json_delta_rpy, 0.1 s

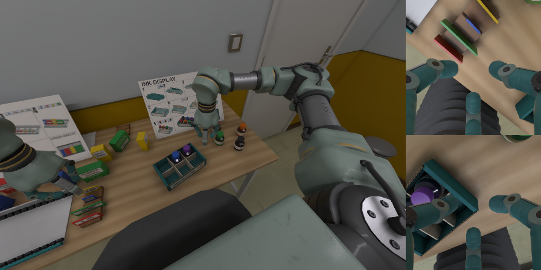R 439 -204 980, 1 0 -100, -87 -50 -1, 40, tips 0 -28 147, 24 14 147, -24 14 146. L 402 254 1009, 0 0 -100, 96 -26 0, 39, tips 0 28 146, 24 -14 147, -24 -14 147. Base. Head -25 47. Camera 99 -34 1406, 62 -28 -73, -42 -91 0

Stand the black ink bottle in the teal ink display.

{"right": {"position": {"x": -2.8, "y": -27.4, "z": -0.3}}}
